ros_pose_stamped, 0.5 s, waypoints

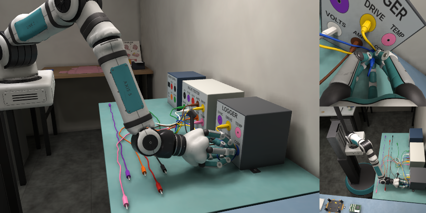R 637 -445 53, 97 -10 -24, -17 -94 -30, 7, tips 0 -11 147, 11 -3 147, 7 9 146, -7 10 146, -11 -3 147. Base. Camera 217 -1003 393, 33 90 -29, 94 -35 -1
pose: {position: {x: 0.6374, y: -0.4448, z: 0.0533}, orientation: {x: -0.769, y: 0.163, z: -0.614, w: 0.067}}
gripper: {position: 0.0068}
thumb: {thumb_x: 0.0000, thumb_y: -0.0106, thumb_z: 0.1467}
index: {index_x: 0.0109, index_y: -0.0032, index_z: 0.1466}
middle: {middle_x: 0.0068, middle_y: 0.0094, middle_z: 0.1461}
ring: {ring_x: -0.0065, ring_y: 0.0100, ring_z: 0.1462}
little: {little_x: -0.0108, little_y: -0.0029, little_z: 0.1470}
base: {forward: 0.0000, left: 0.0000, turn_left: 0.000}

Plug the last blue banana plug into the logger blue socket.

pose: {position: {x: 0.6286, y: -0.4447, z: 0.0529}, orientation: {x: -0.770, y: 0.164, z: -0.614, w: 0.067}}
gripper: {position: 0.0000}
thumb: {thumb_x: 0.0000, thumb_y: -0.0003, thumb_z: 0.1414}
index: {index_x: -0.0034, index_y: 0.0007, index_z: 0.1383}
middle: {middle_x: -0.0011, middle_y: -0.0014, middle_z: 0.1388}
ring: {ring_x: 0.0008, ring_y: -0.0009, ring_z: 0.1388}
little: {little_x: 0.0034, little_y: 0.0010, little_z: 0.1387}
base: {forward: -0.0001, left: 0.0000, turn_left: 0.000}
